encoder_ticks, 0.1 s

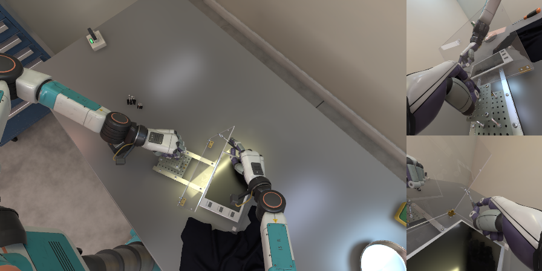R joints 74 39 -106 82 -9 17 110, 544 -19 47, -10 57 -82, 70 63 35, 0, tips 33 78 94, 29 110 115, 5 29 74, -8 26 68, -19 29 65. L joints 66 66 -100 126 18 -19 56, 410 100 71, 17 -30 -94, -66 67 -34, 0, tips 21 -44 80, 19 -44 117, 6 -36 87, -9 -31 78, -20 -32 71. Torso joints 495. Camera 362 -181 886, 18 32 -93, 76 -64 -8
2885,2490,840,2985,1943,2245,3297,0,33,78,94,29,110,115,5,29,74,-8,26,68,-19,29,65,2797,2795,911,3479,2253,1827,2681,0,21,-44,80,19,-44,117,6,-36,87,-9,-31,78,-20,-32,71,495

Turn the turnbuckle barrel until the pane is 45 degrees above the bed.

2888,2510,837,3013,1941,2233,3294,0,33,78,94,29,111,116,5,29,74,-9,26,69,-19,29,64,2785,2790,911,3468,2244,1826,2683,0,21,-45,80,18,-43,117,7,-37,87,-9,-31,78,-19,-32,72,495
